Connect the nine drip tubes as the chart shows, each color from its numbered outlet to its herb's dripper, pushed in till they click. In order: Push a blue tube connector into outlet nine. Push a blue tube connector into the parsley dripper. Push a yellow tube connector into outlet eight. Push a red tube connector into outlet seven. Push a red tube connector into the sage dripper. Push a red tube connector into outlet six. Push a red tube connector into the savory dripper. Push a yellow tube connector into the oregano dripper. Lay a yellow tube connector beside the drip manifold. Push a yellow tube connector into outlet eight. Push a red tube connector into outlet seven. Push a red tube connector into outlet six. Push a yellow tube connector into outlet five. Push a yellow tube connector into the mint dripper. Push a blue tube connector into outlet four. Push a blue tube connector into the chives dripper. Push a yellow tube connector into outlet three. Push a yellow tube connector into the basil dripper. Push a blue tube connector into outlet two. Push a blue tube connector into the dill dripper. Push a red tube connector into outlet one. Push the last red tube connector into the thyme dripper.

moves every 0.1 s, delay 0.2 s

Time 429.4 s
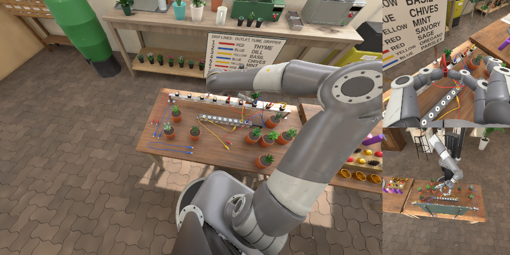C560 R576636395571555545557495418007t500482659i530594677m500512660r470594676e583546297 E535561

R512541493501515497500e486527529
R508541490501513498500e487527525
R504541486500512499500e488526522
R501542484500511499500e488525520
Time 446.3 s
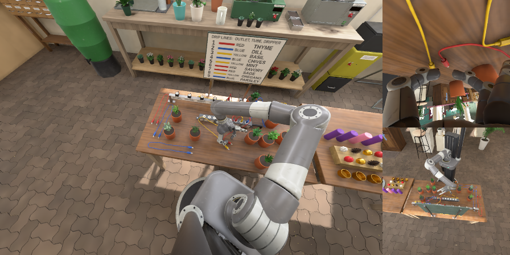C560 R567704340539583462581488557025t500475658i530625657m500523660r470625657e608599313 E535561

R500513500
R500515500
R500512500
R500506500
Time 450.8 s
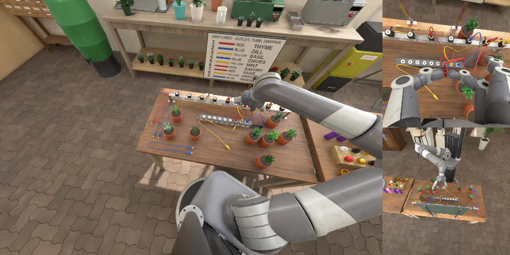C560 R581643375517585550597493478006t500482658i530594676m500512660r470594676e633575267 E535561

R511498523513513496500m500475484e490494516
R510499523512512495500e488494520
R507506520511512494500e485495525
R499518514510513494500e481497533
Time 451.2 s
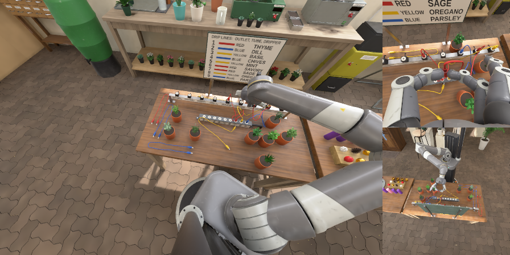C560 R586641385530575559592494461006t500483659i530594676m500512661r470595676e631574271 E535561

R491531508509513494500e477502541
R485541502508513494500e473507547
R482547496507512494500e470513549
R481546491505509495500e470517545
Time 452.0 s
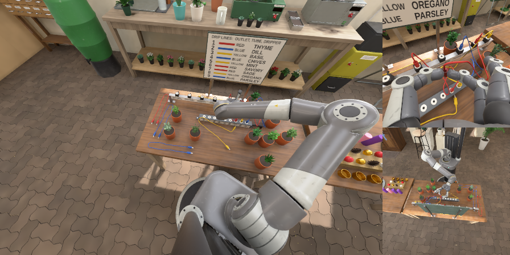C560 R580668388559555559573495432006t500482659i530594676m500512661r470595676e611580303 E535561

R493537487t500515490m500477484r500499501e494522514
R497532491500499500500t500512493i500497501m500482489r500497501e496522510
R499524495t500509494m500486491e499517506
R500515498t500509495i500499501m500488493
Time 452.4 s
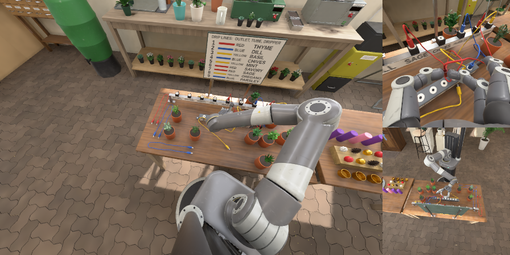C561 R574687381561552559572495430006t500482659i530594676m500512661r470595676e606592313 E535561

R500508499i500501500r500501500
hold
hold
R500500500
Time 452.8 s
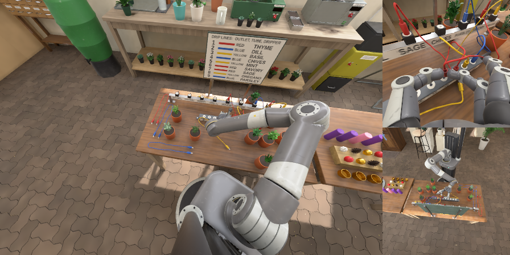C561 R575693380561552560572495431006t500482659i530593677m500512661r470593677e605595314 E535561

hold
R500501500500500501500
R500501500501500503500
R500502501503500506500
R501504501504500509500
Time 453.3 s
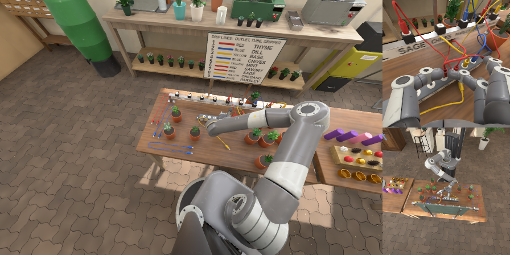C561 R575693380561553560572496431006t500482659i530593677m500512661r470594677e606595314 E535561

R501505500503500509500
R501505500502499506500t500509494i500501500m500486491r500501499e511506492
R500505500t500509495m500487492e507507496
R500504500500500501500t500509494m500486492
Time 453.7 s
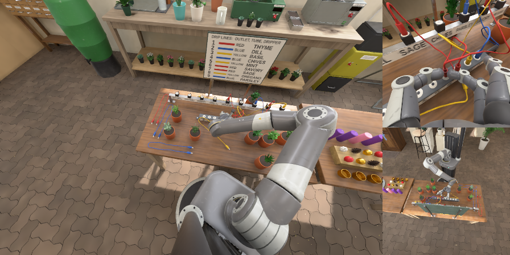C560 R574695381554557562571508430006t500482659i530593677m500512661r470594677e610596311 E535561

R500504500t500511493m500484490
Rt500512492m500482489
Rt500514491m500480487
Rt500515490m500478485
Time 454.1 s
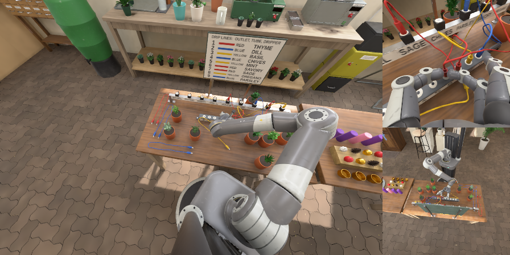C560 R575696381553557563572509431006t500482659i530594677m500512661r470594676e612598310 E535561

Rt500517489m500476483
hold
R500503500
R500505499m500476484
R500508499
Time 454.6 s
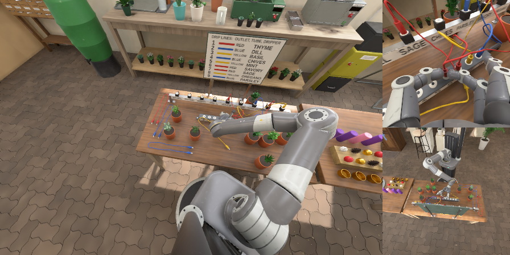C560 R575696381553557563572509431006t500482659i530594677m500512660r470594676e612598310 E535561

R500510499
R501511499
R501511499
hold
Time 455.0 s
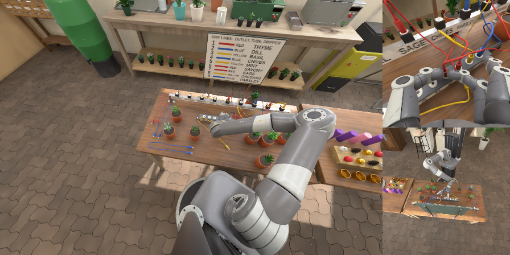C560 R574698381553557563572509431006t500482659i530594677m500511660r470595676e612599311 E535561

R501505500
R501502500
R501501500
hold
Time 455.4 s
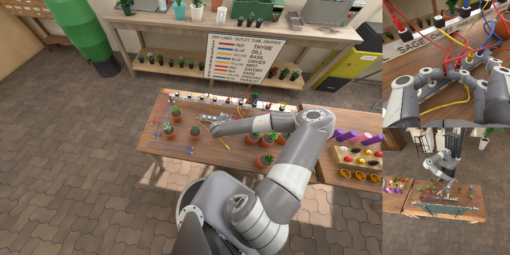C560 R575698381553557563572509431006t500482659i530594677m500511660r470595676e612599311 E535561

R500501500
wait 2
R500503500
R500505500
R500507499
R500508499
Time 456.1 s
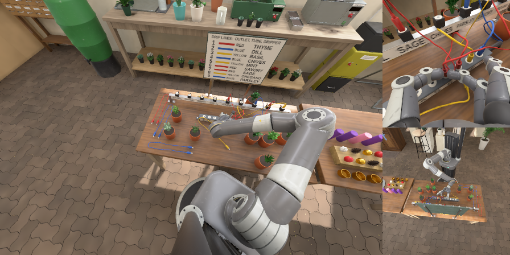C560 R574698381553557563572509431006t500482659i530594677m500511660r470595676e612599311 E535561

hold
hold
R501506499
R501503499
hold
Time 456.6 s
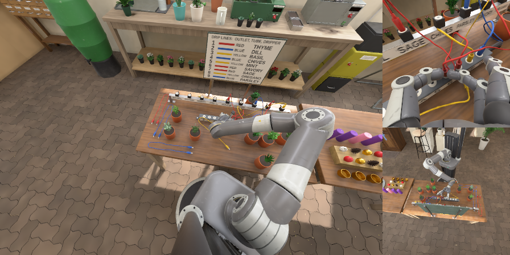C560 R574698381553556563572509431006t500482659i530594677m500511660r470595676e611599311 E535561

hold
Rt500509495m500487493
Rt500499500m500499500
Rt500498500m500501500
Rt500497500m500503500
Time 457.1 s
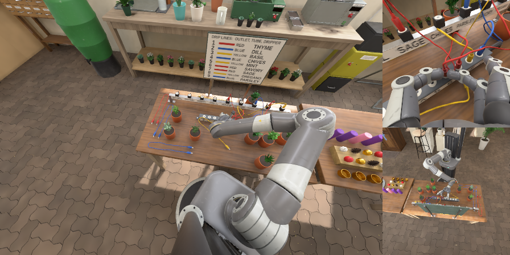C560 R575698381553557563572509431006t500482659i530594677m500511660r470595676e612599310 E535561

Rt500496500m500505500
Rt500492500i500509496m500509500r500509496
Rt500494499i500517491m500509500r500519490
Rt500497499i500518489r500520489
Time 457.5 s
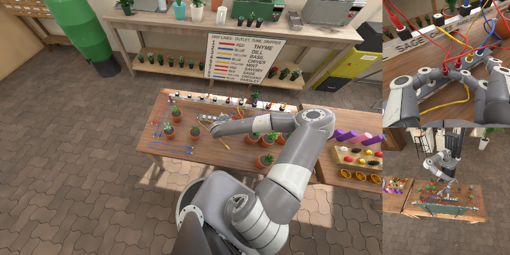C560 R575699380553557562572509431015t500478659i530596676m500516660r470596675e611599310 E535561

Ri500514490r500518488
Ri500513490r500512490
Ri500512491r500509493
hold
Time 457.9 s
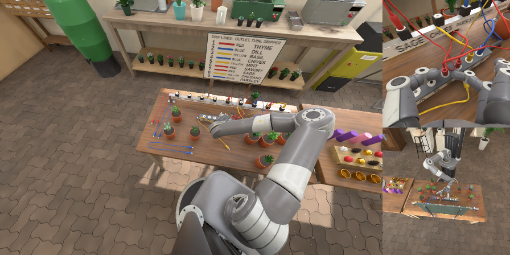C560 R575699380553557562572509431024t500475658i530614665m500522660r470617663e611599310 E535561

R499499499r500503497
R496498496i500501499r500501499e500501500
R492495491e500499500
R489491486e498494501
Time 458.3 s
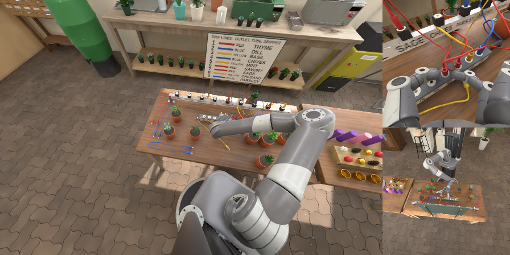C560 R574698380553557562572509431024t500475658i530624657m500522660r470624657e611599310 E535561

R486483483499500501500i500502498e496485500
R484474481497499503500e499477494
R485470481495498504500e504472488
R488471482492496504500e509473482
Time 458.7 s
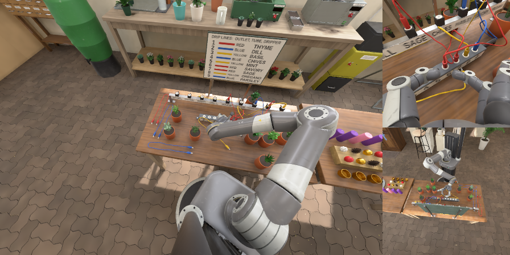C561 R569692374552559562572509431024t500475658i530623659m500522660r470625657e611596310 E535561

R490477484490493505500e515479476
R493485485488491505500e521487473
R495490486487490505500e523493472
R495491487487489505500e521494472
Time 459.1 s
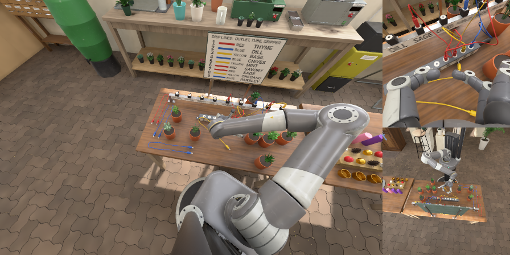C560 R563681366543569558577506436024t500475658i530623659m500522660r470625657e615585303 E535561

R494491487487489504500e518496475
R494492487486489504500e514498479
R495492487486490503500e513498482
R495491487486490503500
